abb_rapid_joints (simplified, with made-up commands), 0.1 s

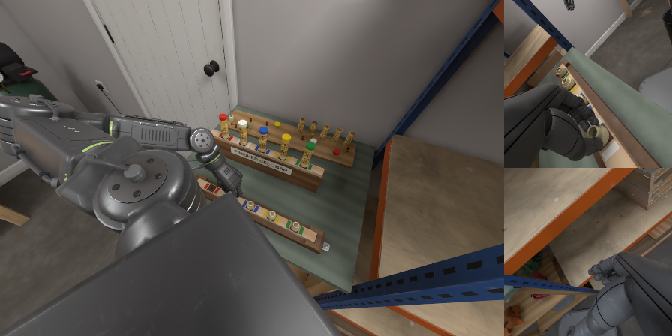R joints 111 126 -132 125 -76 56 -141, 262 -331 104, -14 87 -48, 76 -21 -61, 81, tips 13 -10 103, 18 89 104, 3 90 105, -11 90 102, -24 88 86. L joints 92 118 -127 128 107 -47 -77, 221 346 53, 0 0 -100, -34 94 0, 13, tips 12 -25 104, 20 -49 104, 6 -52 105, -9 -36 47, -19 -35 43. Torso joints 792. Base. Head 53 53. Camera 93 57 595, 36 49 -79, 80 -60 0
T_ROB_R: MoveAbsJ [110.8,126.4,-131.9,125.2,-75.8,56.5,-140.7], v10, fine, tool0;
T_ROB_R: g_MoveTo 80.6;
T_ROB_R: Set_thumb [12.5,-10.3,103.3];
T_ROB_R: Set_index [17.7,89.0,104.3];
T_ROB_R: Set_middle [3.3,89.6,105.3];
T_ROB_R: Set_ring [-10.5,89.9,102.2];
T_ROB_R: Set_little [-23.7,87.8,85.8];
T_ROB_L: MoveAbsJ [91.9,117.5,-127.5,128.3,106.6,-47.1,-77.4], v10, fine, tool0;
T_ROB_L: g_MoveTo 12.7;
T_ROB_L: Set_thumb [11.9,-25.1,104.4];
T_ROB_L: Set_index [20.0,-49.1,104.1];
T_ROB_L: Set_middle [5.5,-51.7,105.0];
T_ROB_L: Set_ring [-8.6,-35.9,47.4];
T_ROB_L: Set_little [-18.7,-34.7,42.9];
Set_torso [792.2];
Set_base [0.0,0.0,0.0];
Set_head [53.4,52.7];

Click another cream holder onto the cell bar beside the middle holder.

T_ROB_R: MoveAbsJ [110.7,126.4,-131.6,125.4,-75.8,56.6,-140.5], v20, fine, tool0;
T_ROB_L: MoveAbsJ [91.6,118.0,-126.5,128.8,106.5,-47.8,-77.0], v40, fine, tool0;
T_ROB_L: g_MoveTo 0.0;
T_ROB_L: Set_thumb [12.9,-35.1,102.4];
T_ROB_L: Set_index [19.0,-47.1,104.1];
T_ROB_L: Set_middle [5.5,-47.7,104.0];
T_ROB_L: Set_ring [-8.6,-36.0,47.2];
T_ROB_L: Set_little [-17.6,-34.1,43.6];
Set_torso [791.4];
Set_base [-0.1,0.2,0.0];
